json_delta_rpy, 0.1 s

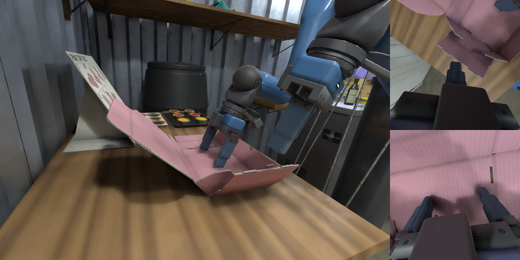R 492 -13 839, 35 5 -93, 16 -99 0, 93. L 454 201 963, 34 -3 -94, -81 -51 -28, 0. Base. Camera 645 437 1068, -20 -92 -32, -98 19 7

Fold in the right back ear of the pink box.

{"right": {"grip": 1.00}}
